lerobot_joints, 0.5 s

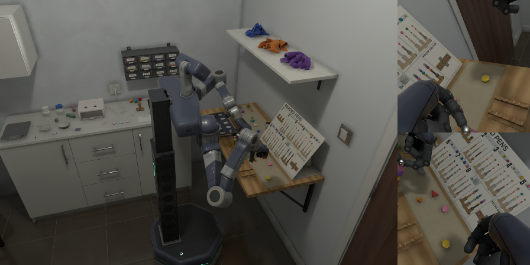R joints 91 63 -48 129 93 -101 -1, 320 -291 1067, 0 0 -100, 87 49 0, 13, tips 17 27 106, 18 66 108, 6 43 74, -10 40 66, -21 39 59. L joints 25 97 -90 120 69 -56 68, 346 -67 1018, -16 -19 -97, -76 65 0, 1, tips 18 -34 106, 19 -56 108, 6 -44 65, -10 -42 58, -22 -41 53. Torso joints 579. Base. Camera -297 -1358 2062, 23 79 -57, 96 -28 0
{"right_j1.pos": 91.5, "right_j2.pos": 62.9, "right_j3.pos": -48.4, "right_j4.pos": 128.9, "right_j5.pos": 92.6, "right_j6.pos": -101.0, "right_j7.pos": -1.3, "right_grip.pos": 14, "right_thumb_x.pos": 17.0, "right_thumb_y.pos": 26.8, "right_thumb_z.pos": 106.3, "right_index_x.pos": 17.5, "right_index_y.pos": 66.4, "right_index_z.pos": 107.6, "right_middle_x.pos": 6.2, "right_middle_y.pos": 43.2, "right_middle_z.pos": 73.9, "right_ring_x.pos": -9.7, "right_ring_y.pos": 40.3, "right_ring_z.pos": 65.8, "right_little_x.pos": -21.4, "right_little_y.pos": 39.4, "right_little_z.pos": 59.2, "left_j1.pos": 25.1, "left_j2.pos": 96.7, "left_j3.pos": -89.9, "left_j4.pos": 119.5, "left_j5.pos": 69.1, "left_j6.pos": -56.1, "left_j7.pos": 67.7, "left_grip.pos": 1, "left_thumb_x.pos": 18.2, "left_thumb_y.pos": -33.9, "left_thumb_z.pos": 106.2, "left_index_x.pos": 19.1, "left_index_y.pos": -55.9, "left_index_z.pos": 108.1, "left_middle_x.pos": 6.5, "left_middle_y.pos": -44.3, "left_middle_z.pos": 65.1, "left_ring_x.pos": -10.5, "left_ring_y.pos": -41.5, "left_ring_z.pos": 57.8, "left_little_x.pos": -21.9, "left_little_y.pos": -41.1, "left_little_z.pos": 52.5, "t1.pos": 578.7, "forward.pos": 0.0, "left.pos": 0.0, "turn_left.pos": 0.0}

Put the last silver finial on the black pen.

{"right_j1.pos": 91.5, "right_j2.pos": 62.9, "right_j3.pos": -48.4, "right_j4.pos": 128.9, "right_j5.pos": 92.7, "right_j6.pos": -101.0, "right_j7.pos": -1.3, "right_grip.pos": 14, "right_thumb_x.pos": 17.0, "right_thumb_y.pos": 26.8, "right_thumb_z.pos": 106.2, "right_index_x.pos": 17.5, "right_index_y.pos": 66.3, "right_index_z.pos": 107.5, "right_middle_x.pos": 6.2, "right_middle_y.pos": 43.6, "right_middle_z.pos": 73.4, "right_ring_x.pos": -9.7, "right_ring_y.pos": 40.3, "right_ring_z.pos": 65.9, "right_little_x.pos": -21.2, "right_little_y.pos": 39.5, "right_little_z.pos": 59.3, "left_j1.pos": 24.9, "left_j2.pos": 96.6, "left_j3.pos": -90.1, "left_j4.pos": 119.5, "left_j5.pos": 68.8, "left_j6.pos": -56.2, "left_j7.pos": 67.9, "left_grip.pos": 6, "left_thumb_x.pos": 19.5, "left_thumb_y.pos": -31.6, "left_thumb_z.pos": 106.1, "left_index_x.pos": 19.1, "left_index_y.pos": -60.5, "left_index_z.pos": 108.0, "left_middle_x.pos": 6.5, "left_middle_y.pos": -44.3, "left_middle_z.pos": 69.4, "left_ring_x.pos": -10.4, "left_ring_y.pos": -40.9, "left_ring_z.pos": 61.3, "left_little_x.pos": -21.5, "left_little_y.pos": -40.6, "left_little_z.pos": 54.9, "t1.pos": 578.5, "forward.pos": 0.0, "left.pos": 0.0, "turn_left.pos": 0.0}
